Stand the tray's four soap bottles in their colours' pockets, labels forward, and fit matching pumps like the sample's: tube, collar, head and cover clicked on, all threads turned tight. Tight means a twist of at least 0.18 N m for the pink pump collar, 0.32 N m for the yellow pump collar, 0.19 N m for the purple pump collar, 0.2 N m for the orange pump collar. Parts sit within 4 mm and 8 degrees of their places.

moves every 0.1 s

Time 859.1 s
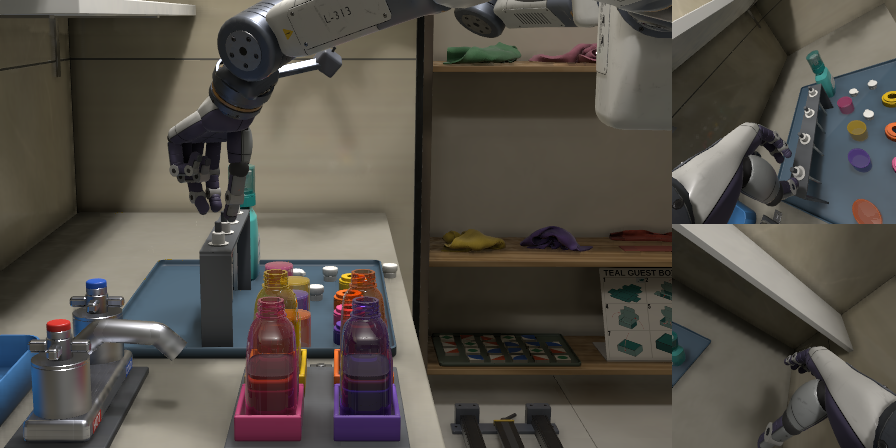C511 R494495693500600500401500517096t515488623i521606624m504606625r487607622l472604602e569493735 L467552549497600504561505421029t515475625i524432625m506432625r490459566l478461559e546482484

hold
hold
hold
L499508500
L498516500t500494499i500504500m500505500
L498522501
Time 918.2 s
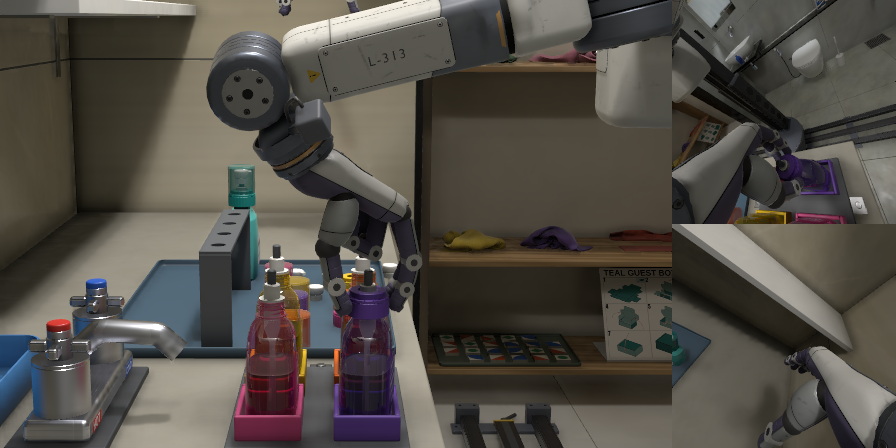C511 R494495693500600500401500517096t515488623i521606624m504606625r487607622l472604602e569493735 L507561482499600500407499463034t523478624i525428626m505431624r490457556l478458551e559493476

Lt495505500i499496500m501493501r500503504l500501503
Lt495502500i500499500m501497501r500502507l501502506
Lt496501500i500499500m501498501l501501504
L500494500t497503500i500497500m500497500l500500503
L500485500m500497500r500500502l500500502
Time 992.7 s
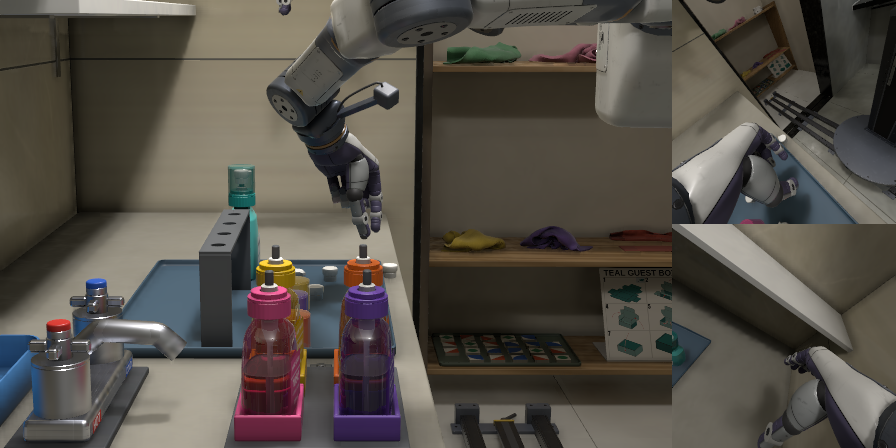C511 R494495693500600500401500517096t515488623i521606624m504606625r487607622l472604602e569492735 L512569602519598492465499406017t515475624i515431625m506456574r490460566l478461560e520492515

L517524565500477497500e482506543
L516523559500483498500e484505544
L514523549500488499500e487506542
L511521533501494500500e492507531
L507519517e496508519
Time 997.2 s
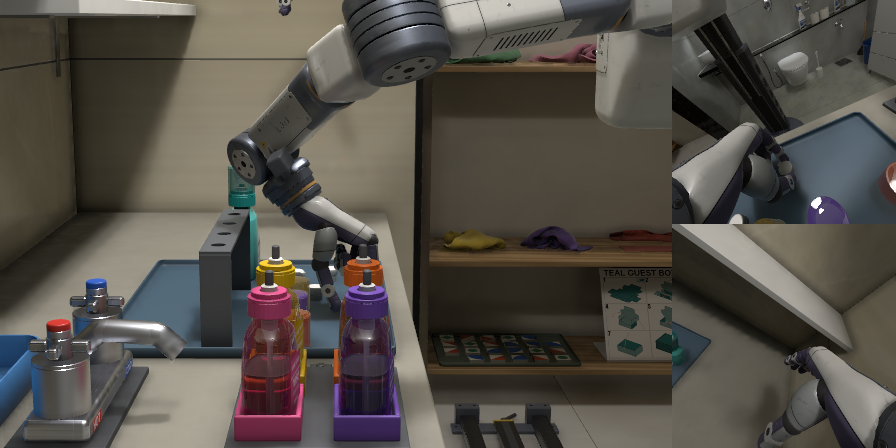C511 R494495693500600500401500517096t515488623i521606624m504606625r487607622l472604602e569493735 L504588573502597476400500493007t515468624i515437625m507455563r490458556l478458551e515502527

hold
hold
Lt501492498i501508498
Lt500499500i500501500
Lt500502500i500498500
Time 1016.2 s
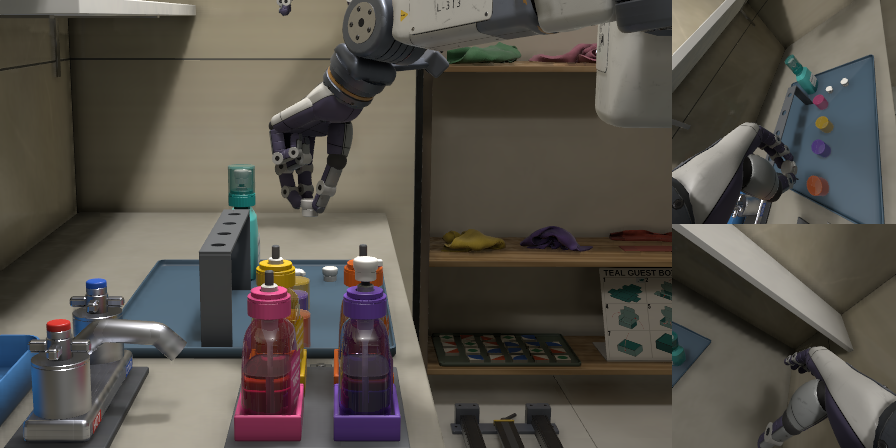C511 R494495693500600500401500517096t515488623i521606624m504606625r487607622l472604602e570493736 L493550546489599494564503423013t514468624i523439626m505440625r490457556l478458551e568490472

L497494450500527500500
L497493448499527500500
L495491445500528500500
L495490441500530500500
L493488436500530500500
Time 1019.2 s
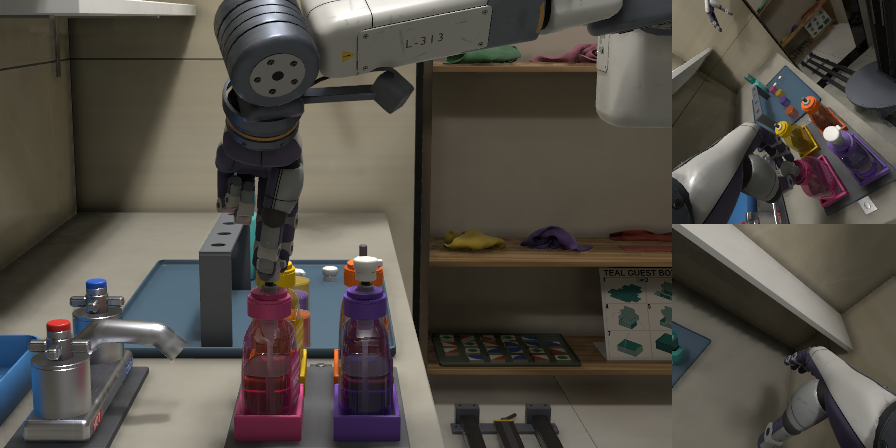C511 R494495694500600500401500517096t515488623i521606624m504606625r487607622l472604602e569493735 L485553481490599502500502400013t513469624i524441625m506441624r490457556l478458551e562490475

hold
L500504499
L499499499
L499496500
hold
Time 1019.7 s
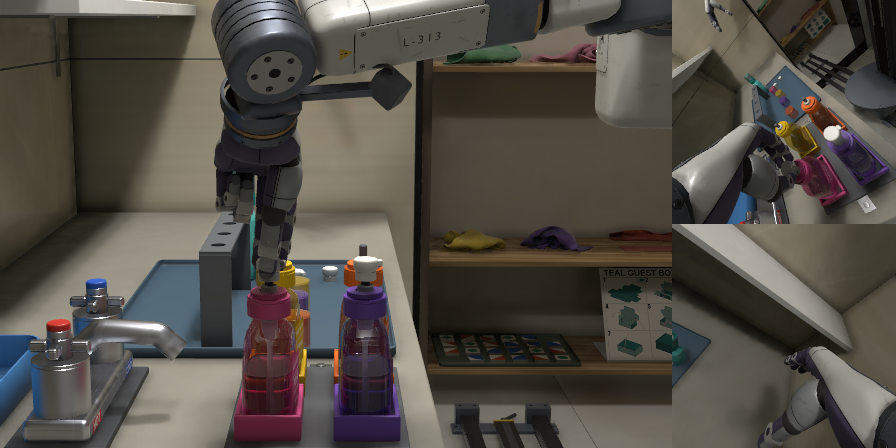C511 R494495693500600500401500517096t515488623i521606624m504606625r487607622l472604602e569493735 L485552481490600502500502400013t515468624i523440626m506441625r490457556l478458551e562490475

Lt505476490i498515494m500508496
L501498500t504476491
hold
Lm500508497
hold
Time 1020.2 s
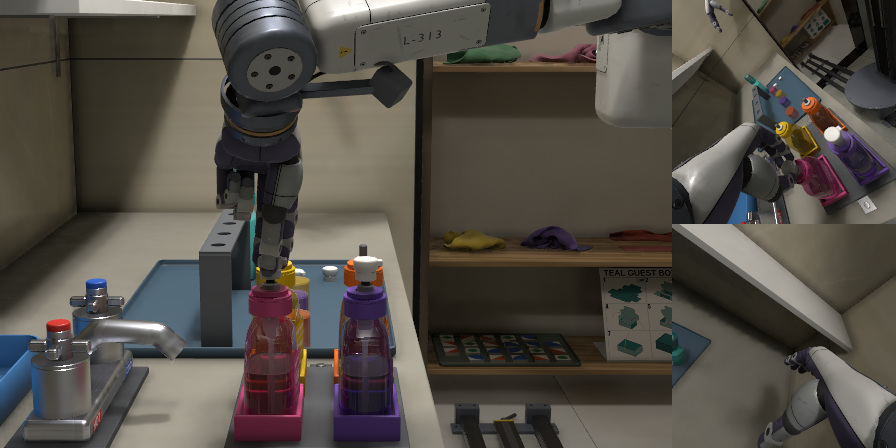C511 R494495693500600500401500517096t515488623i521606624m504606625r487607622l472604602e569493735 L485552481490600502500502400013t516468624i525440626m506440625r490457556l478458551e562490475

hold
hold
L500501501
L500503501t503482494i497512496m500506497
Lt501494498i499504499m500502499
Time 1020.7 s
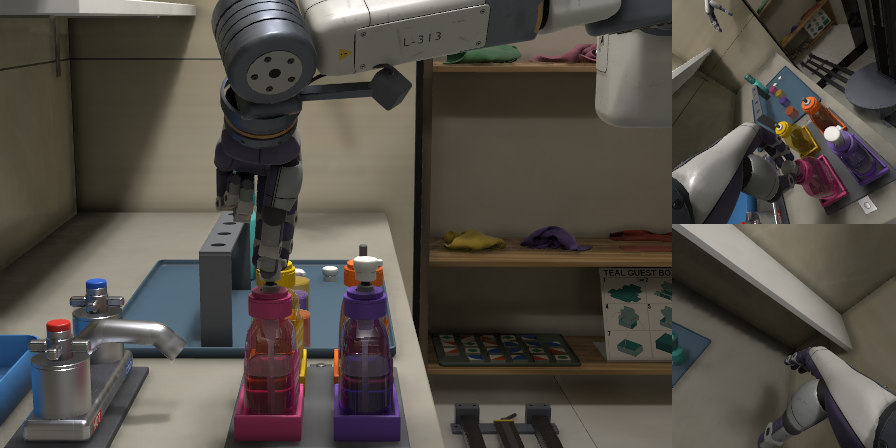C511 R494495693500600500401500517096t515488623i521606624m504606625r487607622l472604602e569493735 L485552481490599502500502400014t516468624i525440626m506440625r490457556l478458551e562490475

Lt500501500i500499500m500499500
Lt500503500i500497500m500497500
Lt500504500i500495500m500495500
Lt500504500i499493500m500493501r500502504l501502503
Li499496500l500501503
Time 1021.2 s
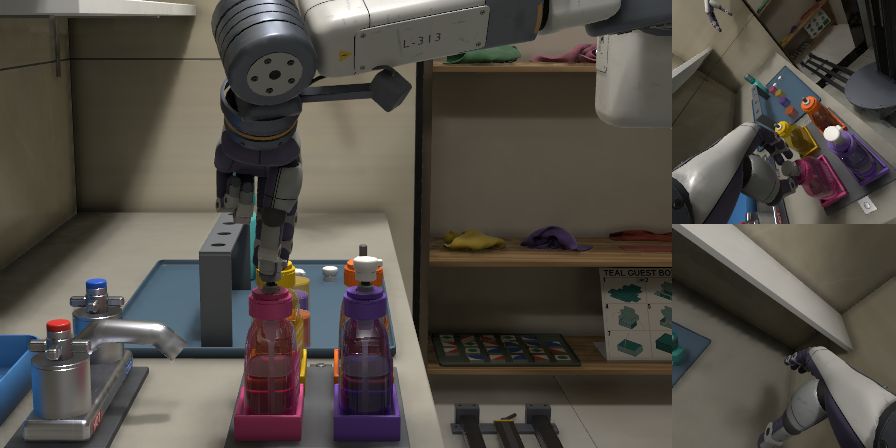C511 R494495693500600500401500517096t515488623i521606624m504606625r487607622l472604602e569493735 L485553481490600502500502400026t515474624i524433626m506434625r490458558l478459553e562490475

Lt500501500m500498500r500502507l500501504
L500499499t500502500i500498500m500497500r500500504l500501502
L501491499r500500504l501502504
L502483500
L502476505r500500502l501501503
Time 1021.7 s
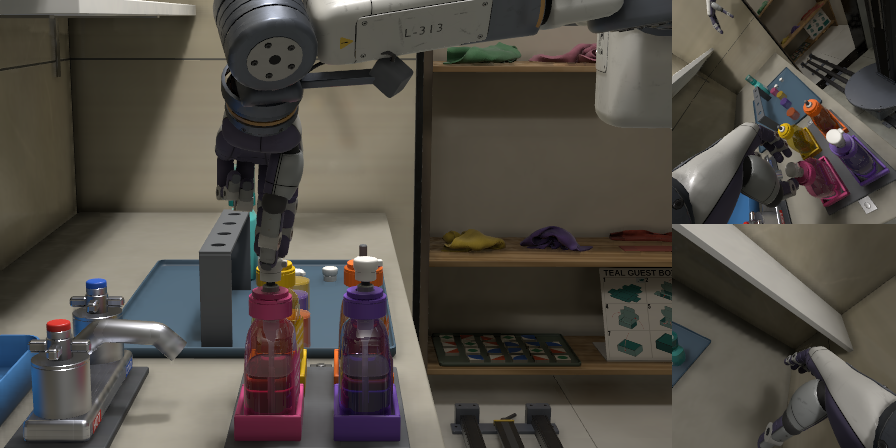C511 R493495693500600500401500517096t515488623i521606624m504606625r487607622l472604602e569493735 L485549481490600502500502400031t515476624i524431626m506430626r490459564l478461558e563490474

L502476512r500500502
L501481529
L501490545500499499500r500501501
L501500559500498499500
L503507566500497499500
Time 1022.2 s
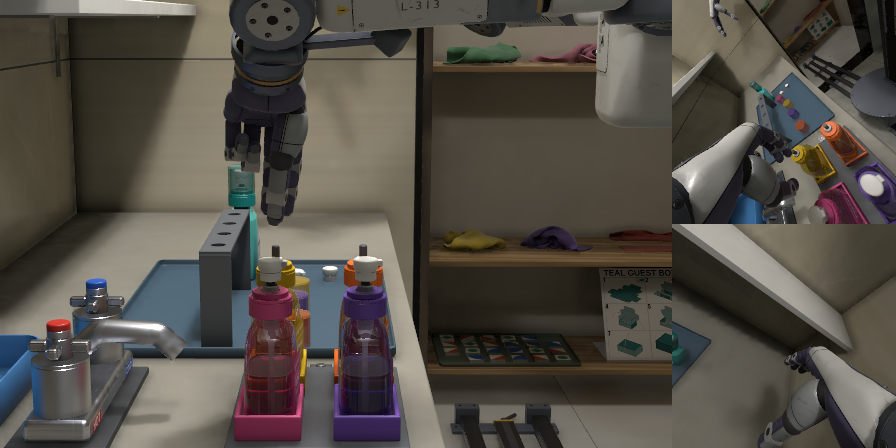C511 R494495693500600500401500517096t515488623i521606624m504606625r487607622l472604602e569493735 L486543496491600502501502400031t515476624i524431626m506430626r490460566l479461559e566489473

L505511569501497499500
Re500500501 L507513569501496499500e498498501
L507515569501496499500
L508517569501496499500
L509518569501496498500
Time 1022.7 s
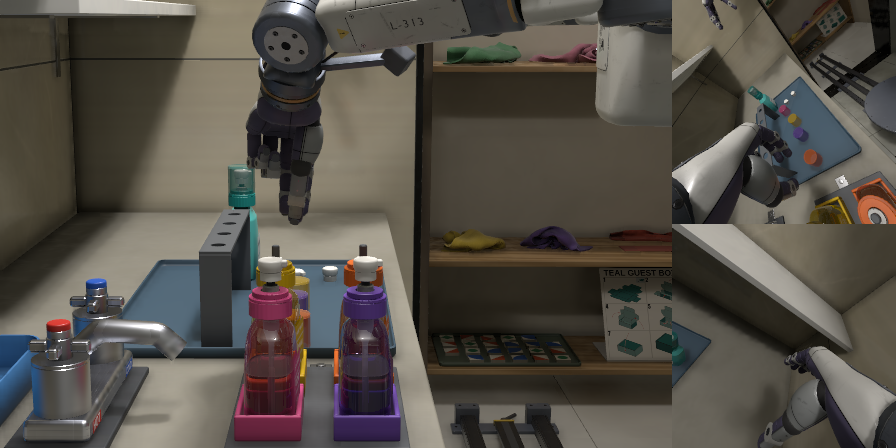C511 R494495693500600500401500517096t515488623i521606624m504606625r487607622l472604602e569493735 L490550531493600501507502400031t515476624i524431626m506430626r490460566l479461559e565489473

Re499500500 L509518568501495498500e479500509
L508518568501495499500e473499512
L507518568501495499500e469499516
L507519568501495499500e464501520
L506519569501495498500e460501525
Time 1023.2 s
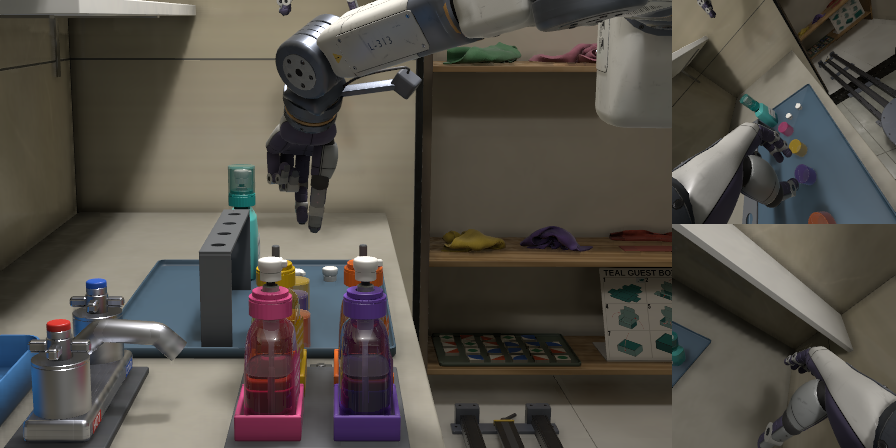C511 R494495693500600500401500517096t515488623i521606624m504606625r487607622l472604602e569493735 L494559564496600502516502401031t515476624i524431626m506430626r490460566l479461559e552489480

L504520568501496499500e456500530
L501519567501496499500
L499521568501496499500
L496522567501496499500
L491524566501496499500e457506553
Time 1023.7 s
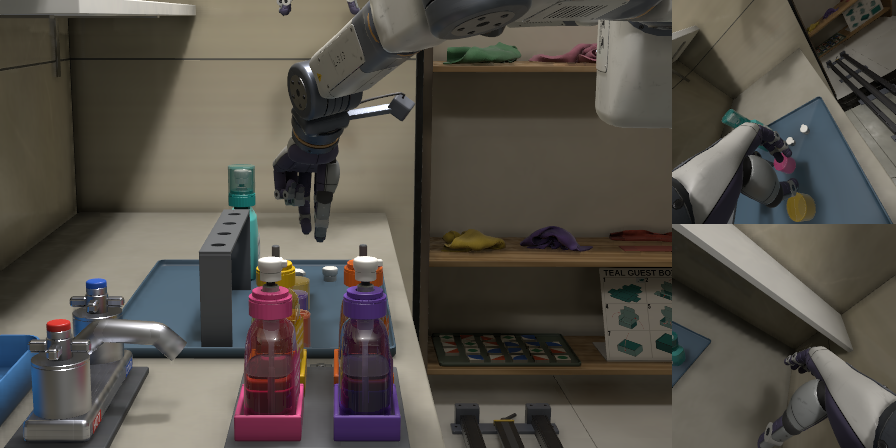C511 R494495693500600500401500517096t515488623i521606624m504606625r487607622l472604602e569493735 L494567592498600503521503402031t515476624i524431626m506430626r490460566l479461559e530490498

L486524562501496499500
L483525554
L483525542500498500500
L486523524
L492520510
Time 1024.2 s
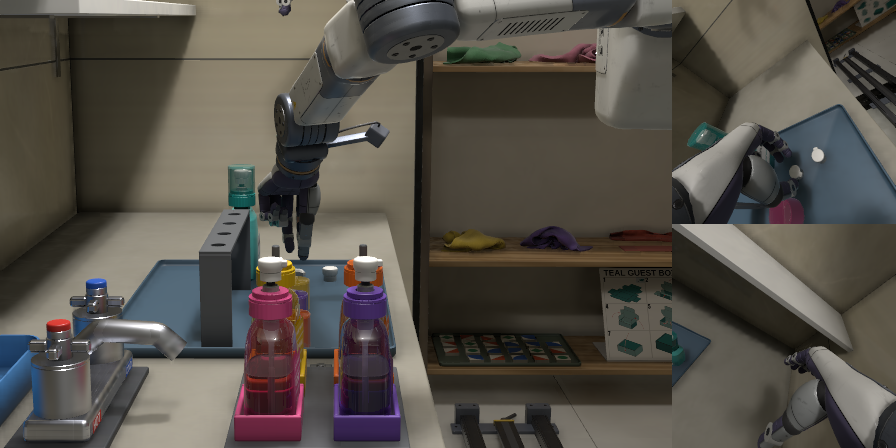C511 R493495693500600500401500517096t515488623i521606624m504606625r487607622l472604602e569493735 L487580616499600503525503403031t515476624i524431626m506430626r490460566l479461559e517496521

L497512502
L499505500
hold
hold
hold
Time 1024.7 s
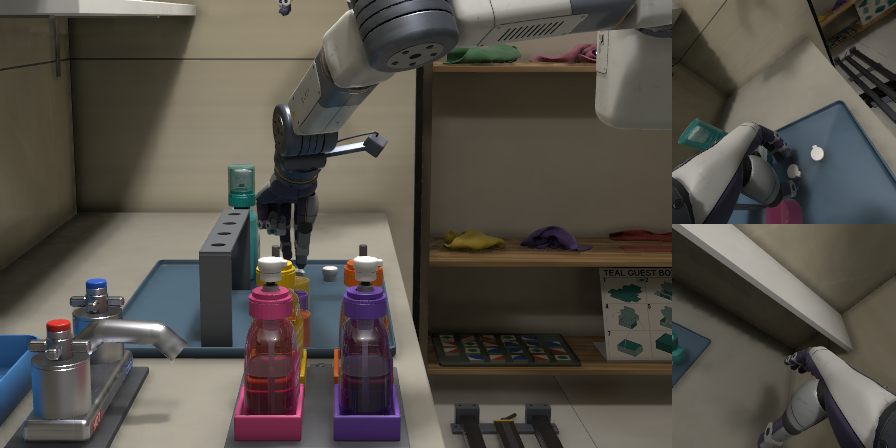C511 R494495693500600500401500517096t515488623i521606624m504606625r487607622l472604602e569493735 L487582616499600503525503403031t515476624i524431626m506430626r490460566l479461559e517499522

hold
L499505499500499500500
L498511499
L499514500
L499513500t500495500i500507500m500505500e499505505
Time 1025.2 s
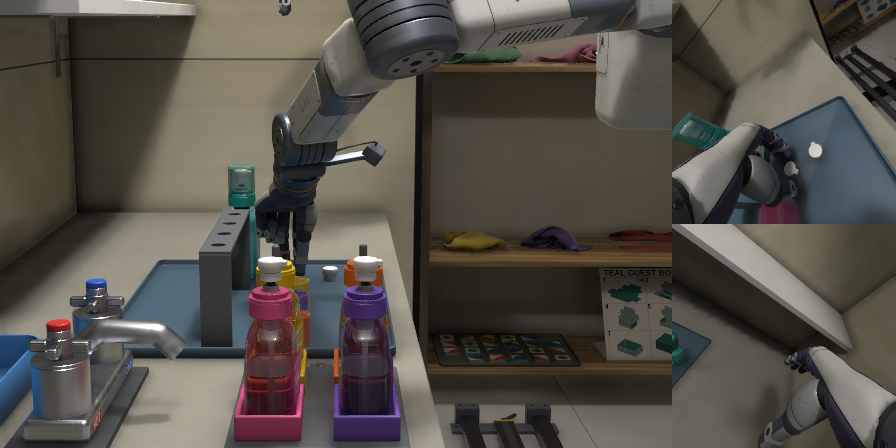C511 R494495693500600500401500517096t515488623i521606624m504606625r487607622l472604602e569493735 L486585616499600503526503404031t515476624i524431626m506430626r490460566l479461559e517500523

L500509500
L500506500t500495500i500507500m500506500
Lt500495500i500507500m500506500
L499501500t500496500i500507500m500506500
R500500500 Lt500501500i499502500m500506500
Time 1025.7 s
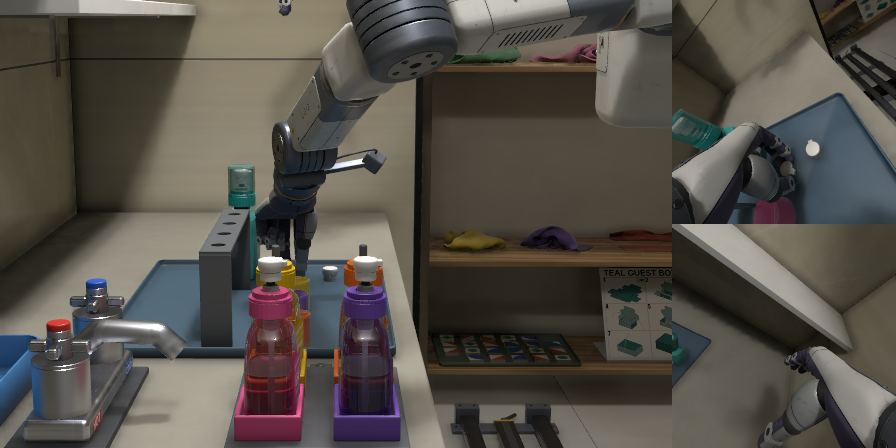C511 R494495693500600500401500517096t515488623i521606624m504606625r487607622l472604602e569493735 L486588616499600503526503403016t515471625i525441627m506439626r490460566l479461559e516501524

Lt501489497i498506498m500504498r500500499l500499500
Lt502477492i498510495m500508495r500500497l500499498
Lt503469488i498514494m500511494l501500497
Lm500512494r500500497l501499497
L501497500i497515494m499513494r500500497l501499498
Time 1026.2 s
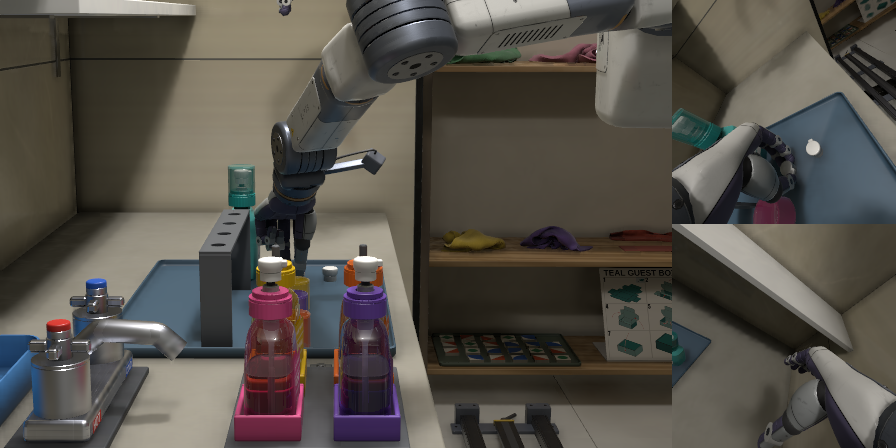C511 R494495693500600500401500517096t515488623i521606624m504606625r487607622l472604602e569493735 L486588616499600503526503403013t515468624i525442625m507439625r490460563l479460556e517501524

L504491499r500500497l501499498
L509481493501499500500r500500497l500500498
L517473484501498500500
L523467471500496500500r500499497l500500498
L525466458500495500500e524475452
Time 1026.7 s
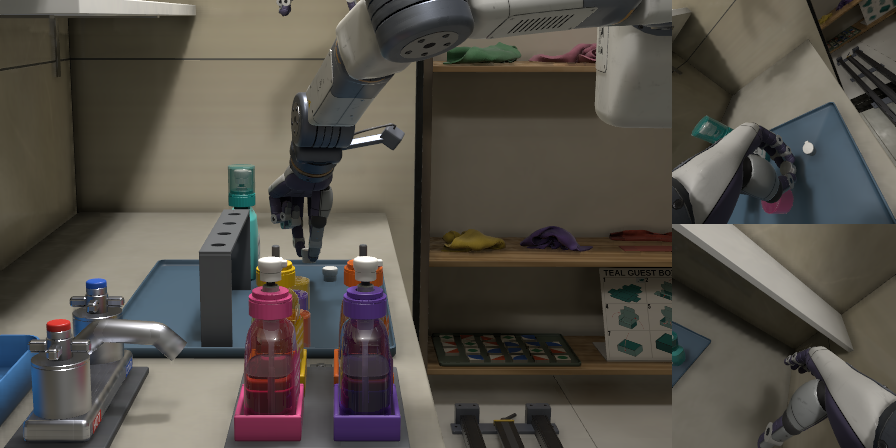C511 R494495693500600500401500517096t515488623i521606624m504606625r487607622l472604602e569493735 L493577609498600503529504404012t515468624i526443625m505439625r490460558l479460553e520496515

L521466447500494500500
L517469441500493499500r500499498l500499499
L512473438499493499500
L509475436499492499500
L507477435499492499500r500498499l500499499
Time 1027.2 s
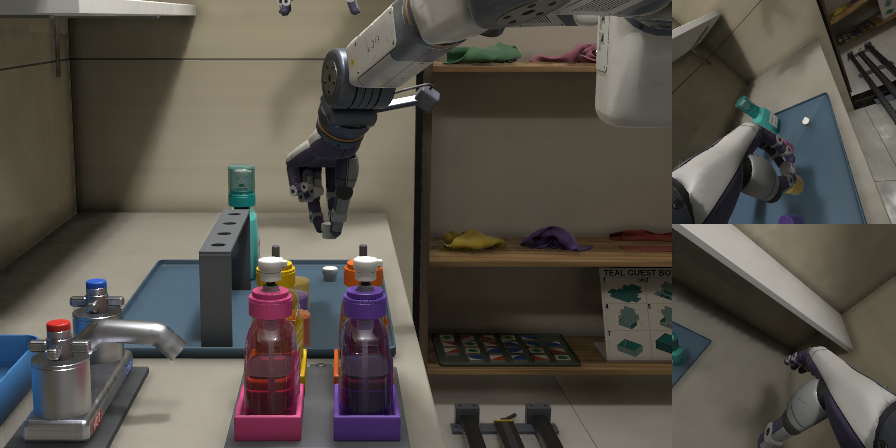C511 R494495693500600500401500517096t515488623i521606624m504606625r487607622l472604602e569493735 L499564584498600503539504408012t515468624i526443625m505439625r490459556l478459552e539488489

L506478434500492499500
L505479434500492500500
L504480434500492500500
L504481434499492499500
L504481434499492499500
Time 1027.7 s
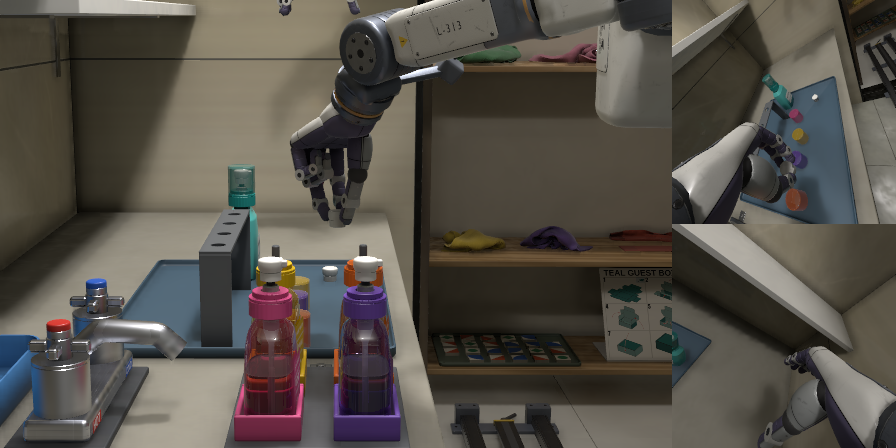C511 R494495693500600500401500517096t515488623i521606624m504606625r487607622l472604602e569493735 L501554550498600503552503415012t515468624i526443625m505439625r490457556l478458551e568489472

L505481434499492499500
L506481434500492500500e554512492
L508482435500494500500e548515495
L509484436500495500500
L510489443500496499500
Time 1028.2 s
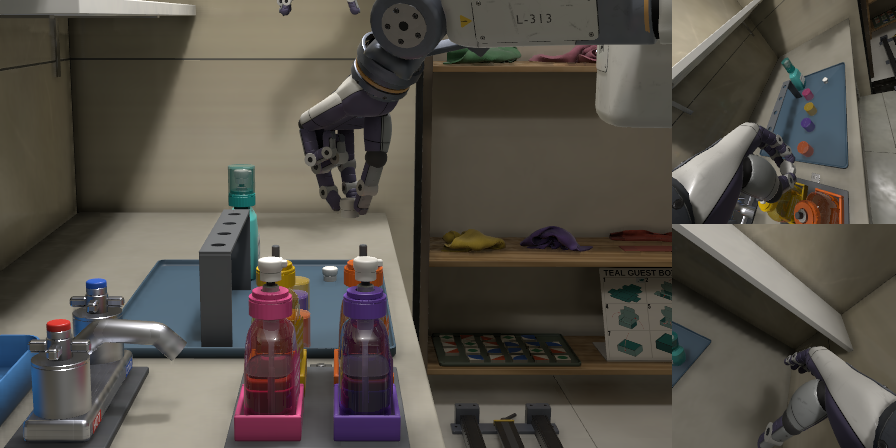C511 R494495693500600500401500517096t515488623i521606624m504606625r487607622l472604602e569493735 L505545519497600503561504421012t515468624i526443625m505439625r490457556l478458551e592494468

L509494454
L507502471
L503509485499499500500
L501511495
hold
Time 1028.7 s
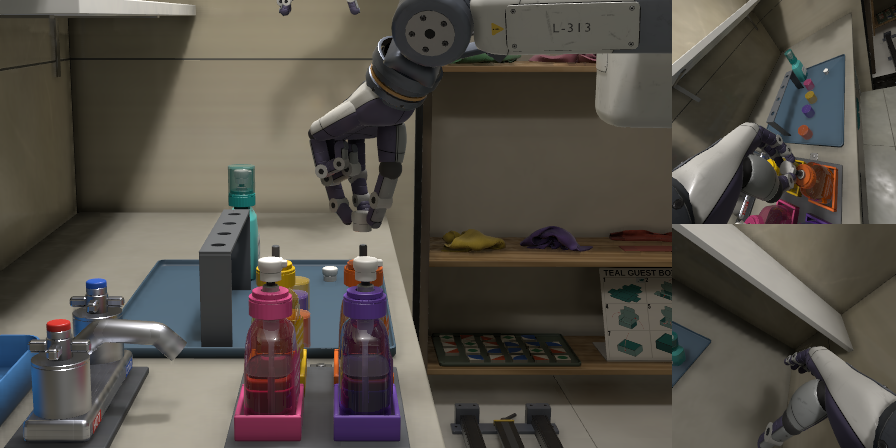C511 R494495693500600500401500517096t515488623i521606624m504606625r487607622l472604602e569493735 L507547508498600502563503422012t515468624i526443625m505439625r490457556l478458551e600496468

hold
hold
hold
hold
L500503501500504500500
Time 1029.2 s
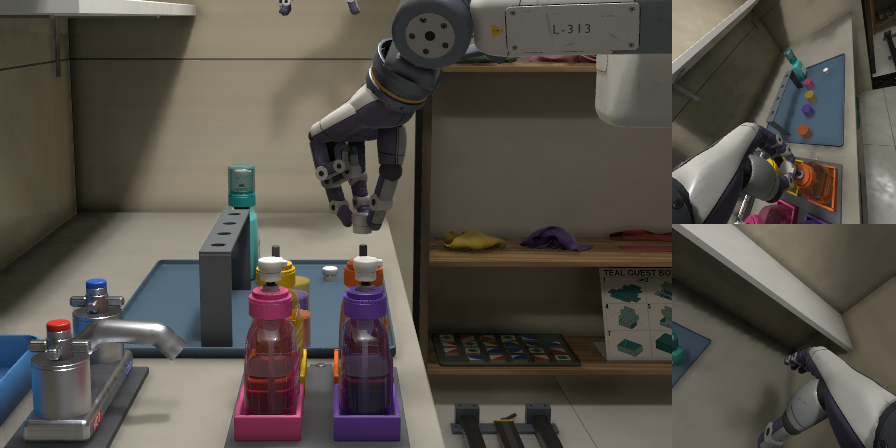C511 R494495693500600500401500517096t515488623i521606624m504606625r487607622l472604602e569493735 L507547508498600502563503422012t515468624i526443625m505439625r490457556l478458551e600496468

L501507501500508499500t504473489i495514494m500514493
L501512500500507499500
L500514500
L500514500
L500513500
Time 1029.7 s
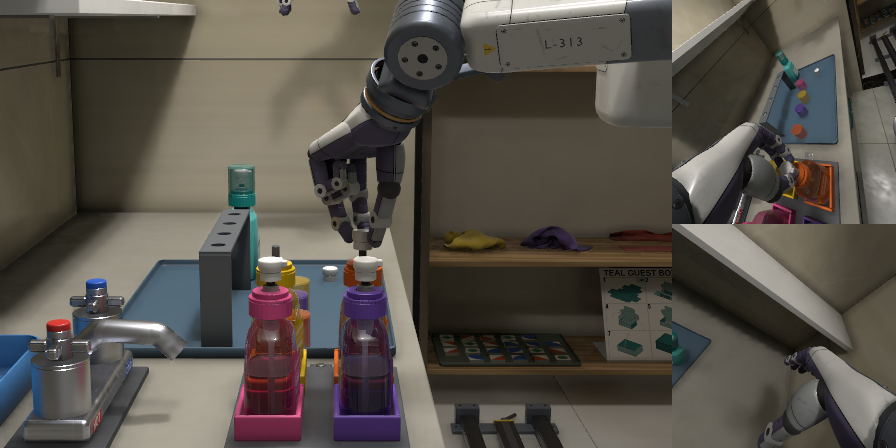C511 R494495693500600500401500517096t515488623i521606624m504606625r487607622l472604602e569493735 L507551509499600503557503418012t516468624i524442625m505440625r490457556l478458551e598495468

L500511499
hold
L500507499
hold
hold
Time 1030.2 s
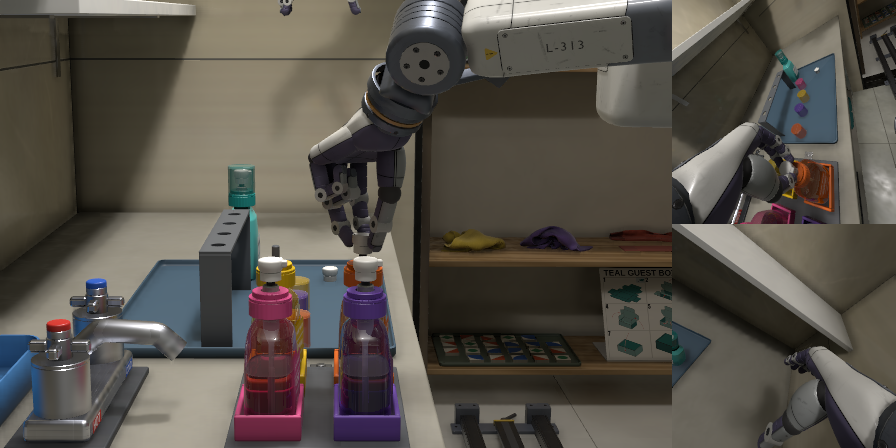C511 R494495693500600500401500517096t515488623i521606624m504606625r487607622l472604602e569493735 L507553509498600503557503418012t516468624i524442625m505440625r490457556l478458551e597495468

L500501499
L500497499
L500496499
hold
hold
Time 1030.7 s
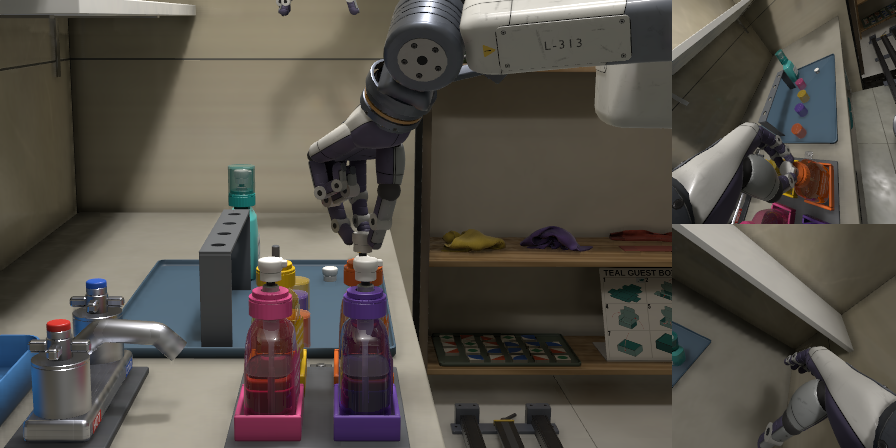C511 R493495693500600500401500517096t515488623i521606624m504606625r487607622l472604602e569493735 L507552508499600502557503418012t516468624i524442625m505440625r490457556l478458551e598495468

hold
Lt502472489i497514495m501513494
hold
L500500500
L500502500t501476491i497513495m499512495
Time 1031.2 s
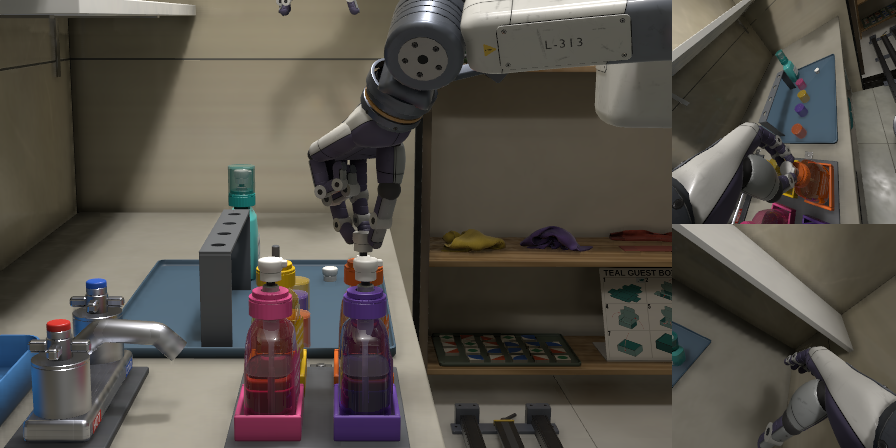C511 R494495693500600500401500517096t515488623i521606624m504606625r487607622l472604602e569493735 L507552509499600502557503418012t516468624i524442626m507439625r490457556l478458551e598495468

L500503501t500487496i498507497m499506497
Lt500499500i499500500m500501500e500503500
Lt500502500i500498500m501498500
Lt501503500i500496500m501496500
Lt501505500i500490500m500493500r500501502l500501501
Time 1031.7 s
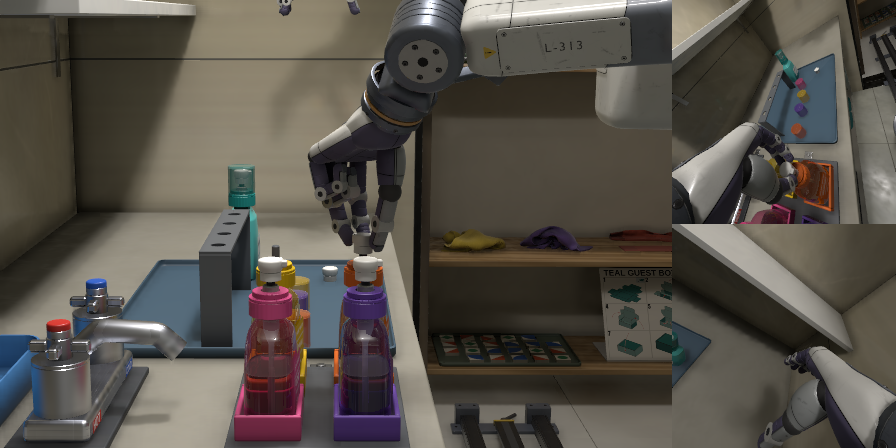C511 R494495693500600500401500517096t515488623i521606624m504606625r487607622l472604602e569493735 L507552509499600502557503418020t515472625i524439626m507436625r490457556l478458551e598496468

Lt500505500m500494500r500504503l501503503
Lt500503500i500495500m500498500r500501505l500501504
Lt499499500r500501503l500501503
L500495499t500501500i500498500m500499500r500500506l501501505
L500486499m500498500
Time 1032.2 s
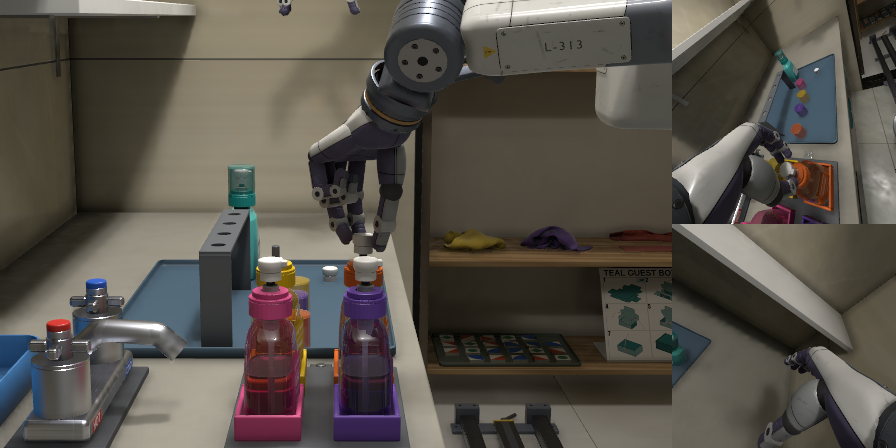C511 R494495693500600500401500517096t515488623i521606624m504606625r487607622l472604602e569493735 L507551509499600502557503418029t515475625i524431626m507431626r491460563l479461557e598496468

L500478502t500501500r500500504l501500504
L500474508
L499478521500498500500l500500501
L497486538500496500500
L496499554500493500500
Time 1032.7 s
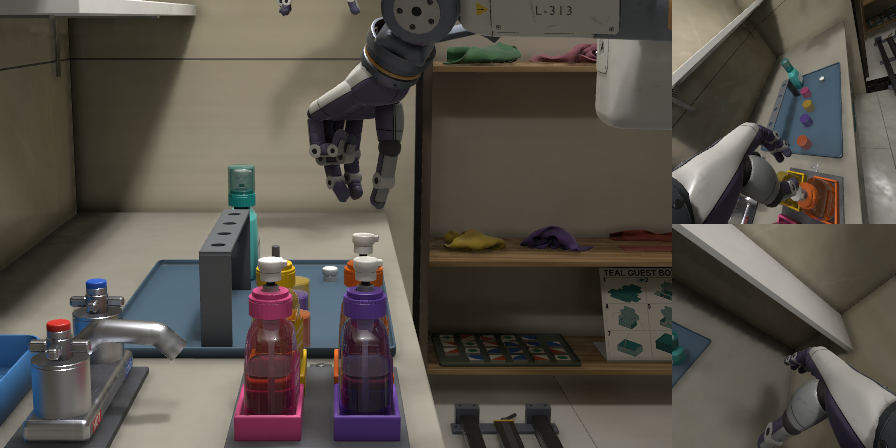C511 R494495693500600500401500517096t515488623i521606624m504606625r487607622l472604602e569493735 L507542518498600502560503420031t515476625i524430626m507430626r490460566l479461560e597495468

L495509565500491500500
L495516569500489500500
L494520570501487500500
L494522570501485501500
Re500500501 L495524569501484501500e434489516
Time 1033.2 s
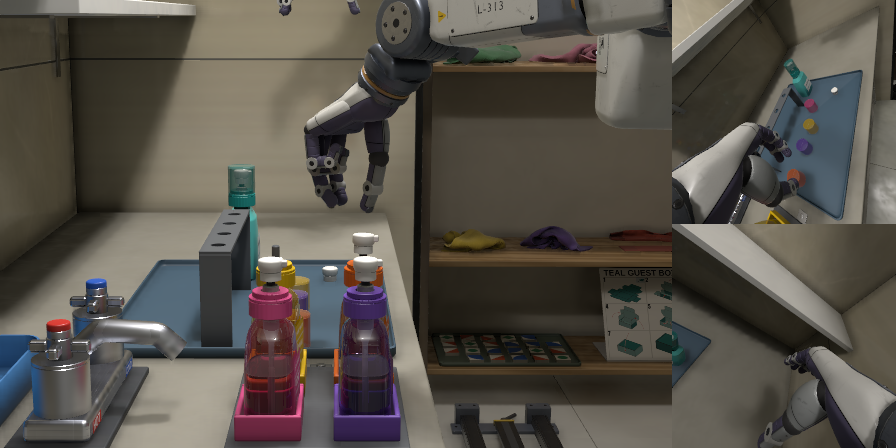C511 R494495693500600500401500517096t515488623i521606624m504606625r487607622l472604602e569493735 L504551550498600502574502433031t515476625i524430626m507430626r490460566l479461560e578490469

L495524569501484501500e425488525
Re501501500 L494524568500484501500e418494536
L494525569500484501500e415504547
Re502497501 L494526569501484501500e419514558
L493526568501484501500e427520565
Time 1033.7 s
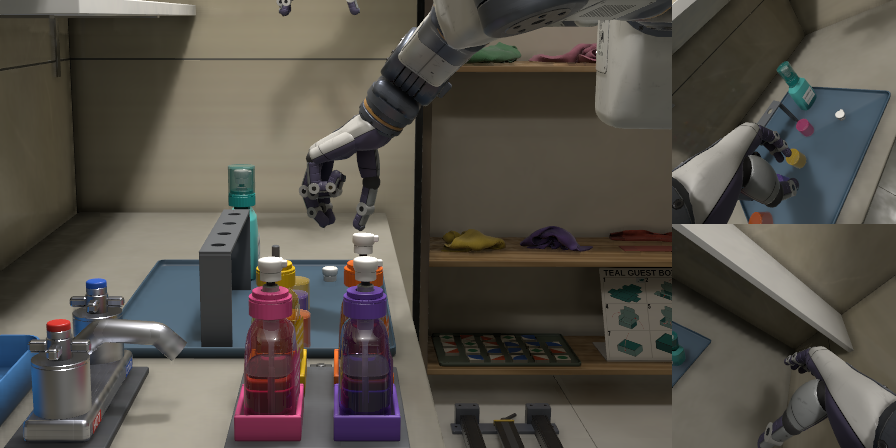C511 R494495693500600500401500517096t515488623i521606624m504606625r487607622l472604602e569493735 L502561579497600501587503451031t515476625i524430626m507430626r490460566l479461560e541490488

L494525568501485500500e437526572
L495525569501487500500e447529577
L495526569500488500500e457529579
L495527563500490501500e469527573
L496525553500493501500e481525561
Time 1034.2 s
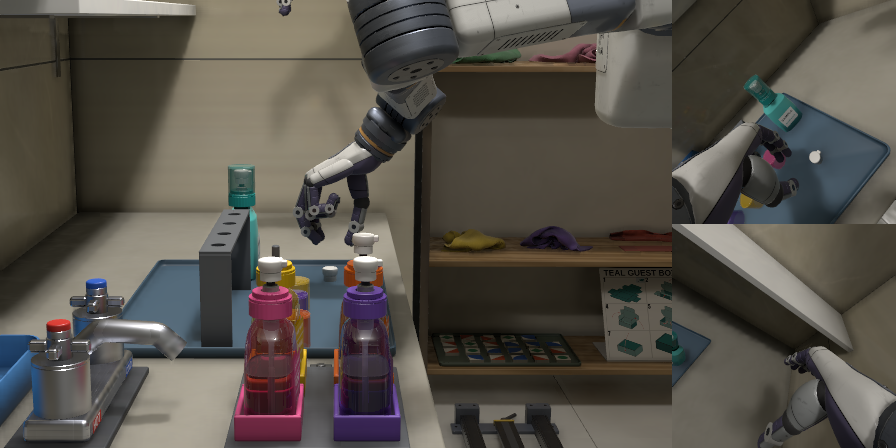C511 R493495693500600500401500517096t515488623i521606624m504606625r487607622l472604602e570492736 L500575613497600501596503472031t515476625i524430626m507430626r490460566l479461560e517502523

L498522536e491520542
L499519520e497516523
L499514507e499508510
hold
hold
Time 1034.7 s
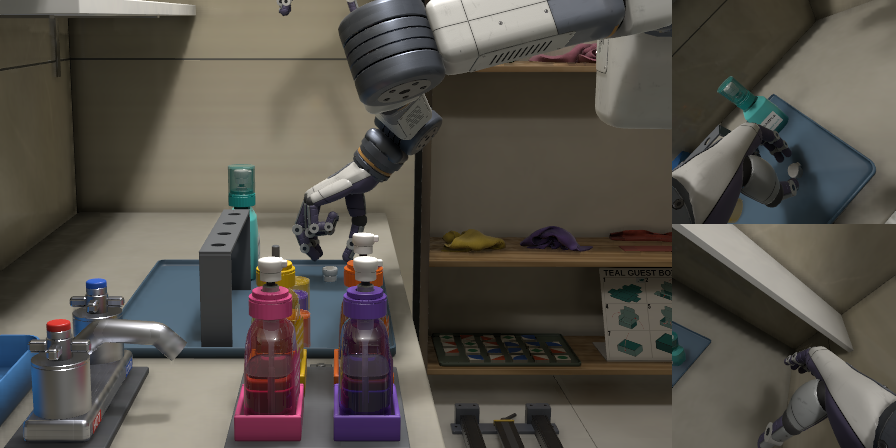C511 R494495693500600500401500517096t515488623i521606624m504606625r487607622l472604602e570493736 L499582620497600501596503474031t515476625i524430626m507430626r491460566l479461560e515508534

L500500500
hold
hold
L500500500500499500500
hold
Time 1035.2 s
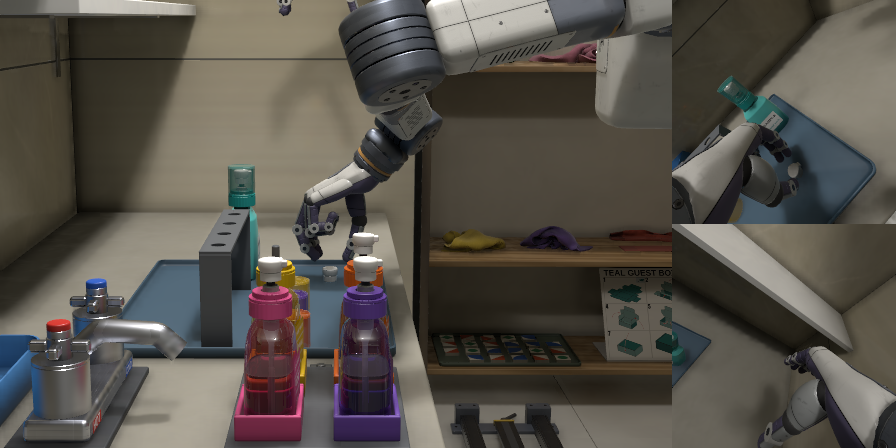C511 R494495693500600500401500517096t515488623i521606624m504606625r487607622l472604602e570493736 L499582620497600501596504474031t515476625i524430626m507430626r490460566l479461560e515508534

hold
L499505499
L499511498
L499514498
L499513499t500494500i500506500m500506500
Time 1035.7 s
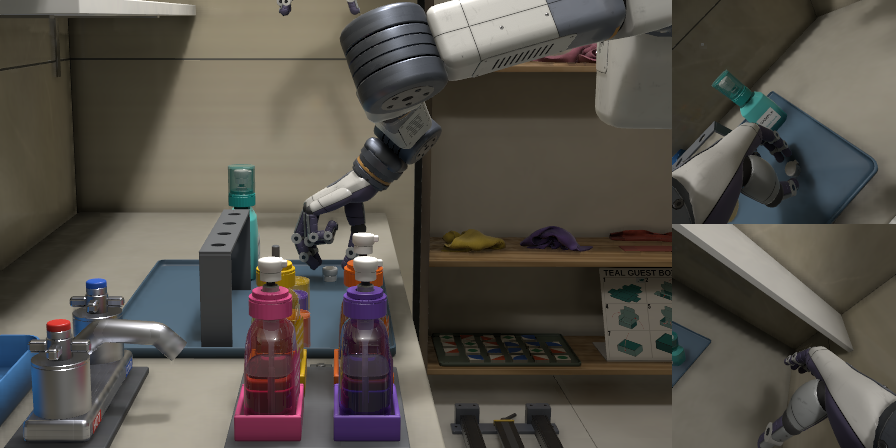C511 R494495693500600500401500517096t515488623i521606624m504606625r487607622l472604602e570493736 L499585620497600501597503474031t515476625i524430626m507430626r490460566l479461560e515510534

L500509501
L500506501t500495500i500506500m500506500
L500503500t500495500i500506500m500506500
Li500506500m500506500
Lt499500500m500501500
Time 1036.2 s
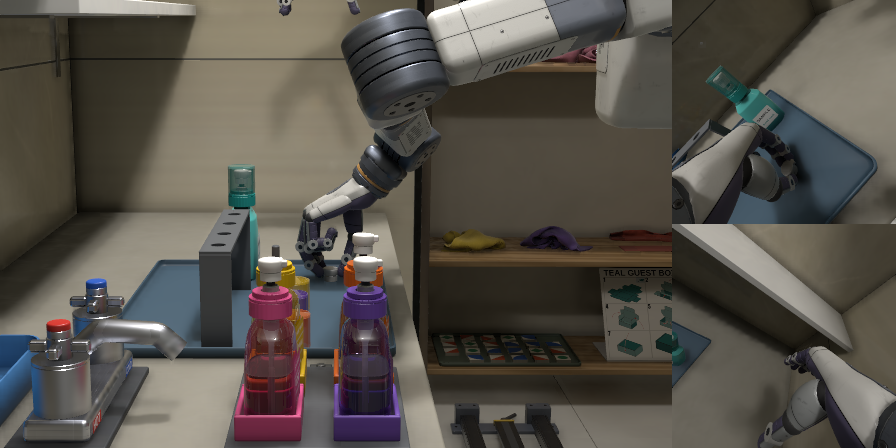C511 R494495693500600500401500517096t515488623i521606624m504606625r487607622l472604602e570493736 L499587620496600501597504474016t515470625i524439626m507439626r490460566l479461560e516512535

L500501500t500489497i499505498m499505498l500500499
Lt502477492i498509496m499509495r500500497l500500497
Lt504470487i498513494m499513493l501500497
Lt504472488i498513495r500500497
Lt504472489i497514495m499514494r499500497l501499497
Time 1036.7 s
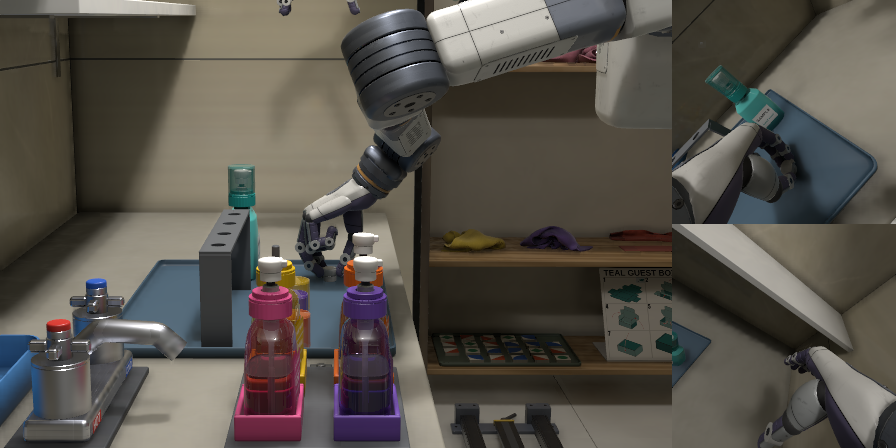C511 R494495693500600500401500517096t515488623i521606624m504606625r487607622l472604602e570493736 L499588620497600501597504474013t515467624i525440625m506439625r491460563l479461557e516512535

L500499500
L500495498i497515495r500500497l500500498
L499489493500501500500r500499497l500500498
L498482481500504500500e502483476
L496477467500508500500t503477491i497514495m501511495r500499498l500499498e507475459
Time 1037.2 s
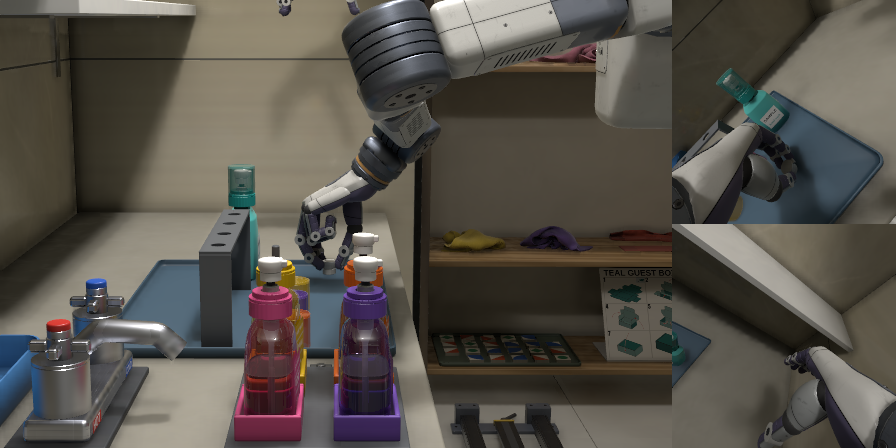C511 R494495693500600500401500517096t515488623i521606624m504606625r487607622l472604602e570493736 L498583616496600501596504471012t516467624i525439626m505441625r490459558l479460553e516509531

L494474452500515500500t502477491r500499498e516467440
L493473442500521500500t502475490i497516494m501512494e527463429
L492473436500527499500t502473489r499499499l500499499e538459424
L493474437500530499500r499499499e543457432
L493477445500529500500
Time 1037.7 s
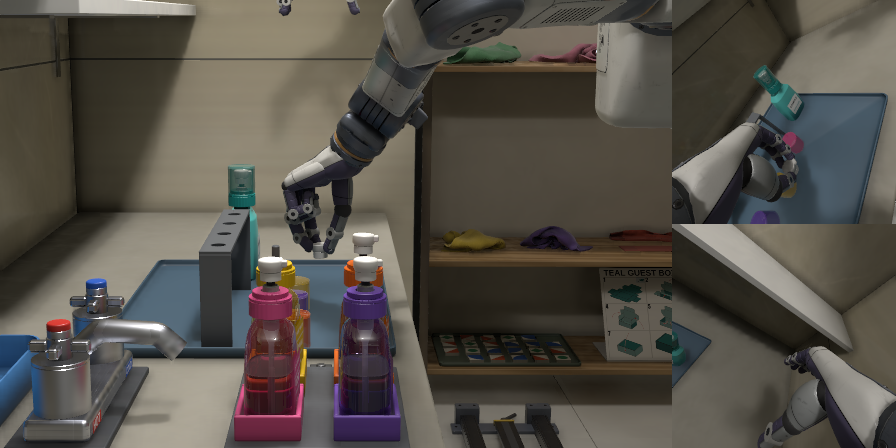C511 R494495693500600500401500517096t515488623i521606624m504606625r487607622l472604602e570493736 L495572591498600501581503441012t516467624i526439626m507441625r490458556l478459551e529492500

L495481456500526500500
L496485462500523499500t503474489i495516493r500499500
L495486466500521499500
L495488469500518500500
L495489473500516501500t505474489i496518493m499509496e516491489
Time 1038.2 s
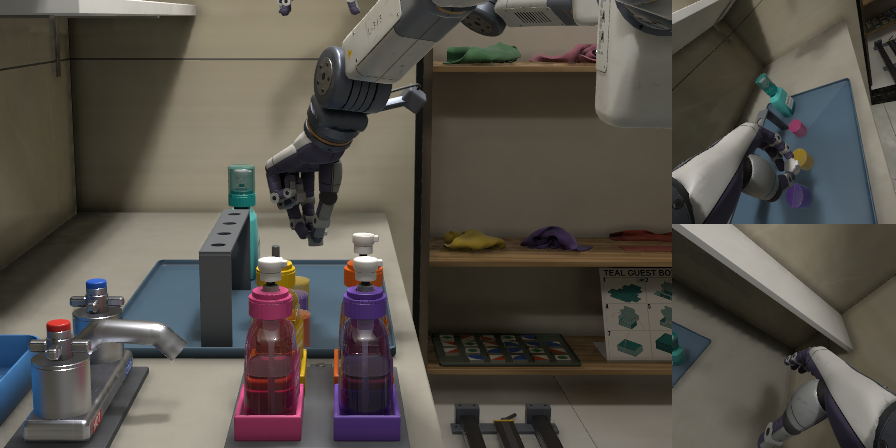C511 R494495693500600500401500517096t515488623i521606624m504606625r487607622l472604602e570493736 L493564573498600503554503416009t514465623i525437626m506446623r490457556l478459551e541477488

L497490475500516500500i496521492m500503499e519509484
L497490475500517500500t507478492i495523492m500503500e520518483
L497489468499521499500e520525483
L495485458499526500500t508479491i495524490m499504498e520522485
L494481448500531500500t509477491i497524491m499504498e516514489
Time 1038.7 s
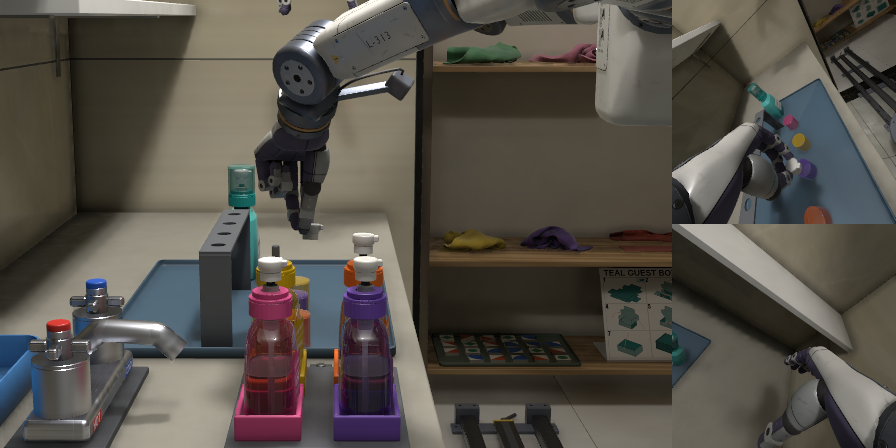C511 R494495693500600500401500517096t515488623i521606624m504606625r487607622l472604602e570492736 L491559558499600502527503404003t512462623i524437626m506452621r490457556l478459551e551484480

L494479442501535500500e508505495
L493477438500536499500e498501501
L492477436500534499500i495524490e494497504
L491479436499531500500e488496507
L491480436499528500500e488495508
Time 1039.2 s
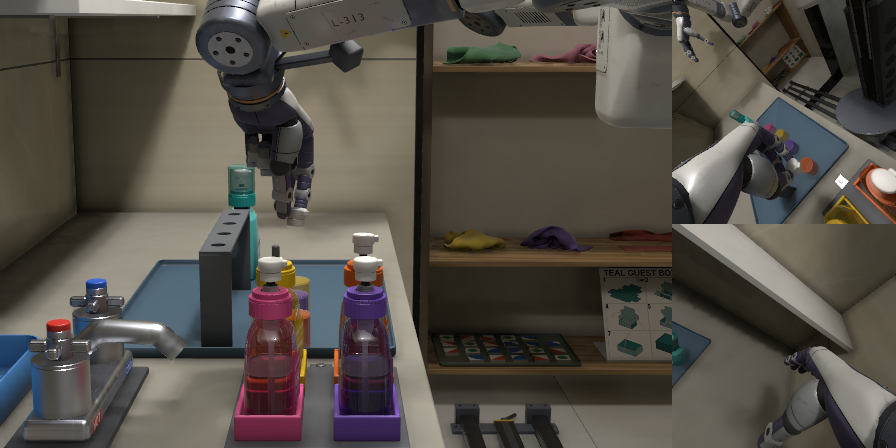C511 R494495693500600500401500517096t515488623i521606624m504606625r487607622l472604602e570493736 L487548527500600504469504405003t513463623i522437627m505453621r490457556l478459551e552485480

L492484440499523500500t510476490e487495509
L494491450499515499500
L495498464
L497507480498503499500
L499511492t504477490
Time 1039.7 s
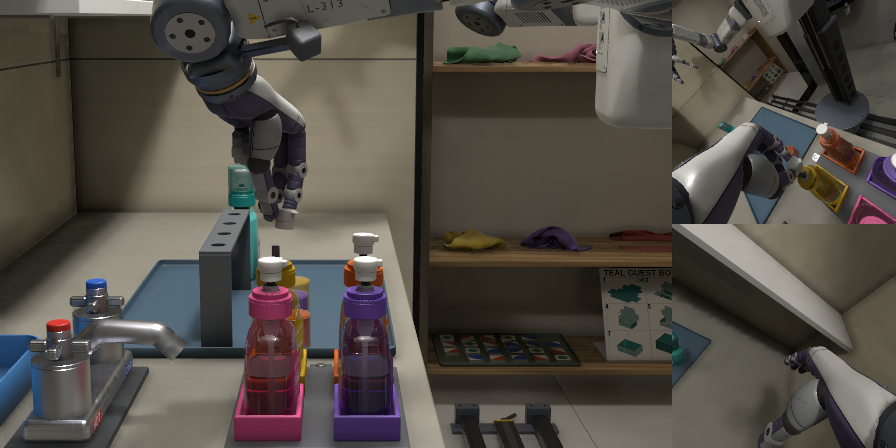C511 R494495693500600500401500517096t515488623i521606624m504606625r487607622l472604602e570493736 L485545509501600504453505412002t517463624i521437627m505455619r490457556l478459551e547485483

L500509498t502485495i500520493m501496502r500500499
Lt501491498i500516495m501493504
Li499517494
Lt503489497i497515495
Lt504486495
